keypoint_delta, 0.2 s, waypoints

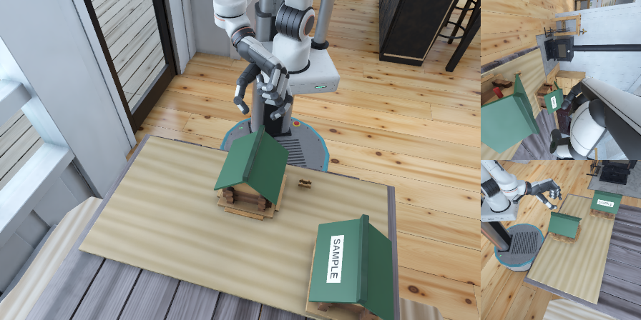R 52 573 629, -21 62 -75, 97 2 -25, 36, tips 22 27 163, 22 106 165, 9 62 105, -14 57 94, -30 56 85. Base. Camera 872, 0 77 64, 100 0 0

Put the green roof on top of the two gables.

done
